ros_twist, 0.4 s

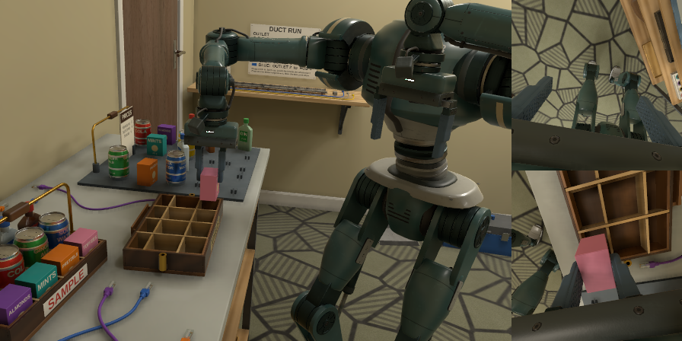R 460 -228 933, 1 1 -100, 70 -71 0, 35. L 321 145 1092, 0 0 -100, 0 -100 0, 110. Base. Camera 1029 528 1304, -64 -68 -35, -75 66 6

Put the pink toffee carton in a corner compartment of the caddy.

right_twist: {linear: {x: 0.006, y: 0.000, z: -0.095}, angular: {x: -0.02, y: 0.02, z: 0.00}}
right_gripper: {position: 0.034}
left_twist: {linear: {x: 0.000, y: 0.000, z: 0.000}, angular: {x: 0.00, y: 0.00, z: 0.00}}
left_gripper: {position: 0.110}
cmd_vel: {linear: {x: 0.000, y: 0.000}, angular: {z: 0.000}}
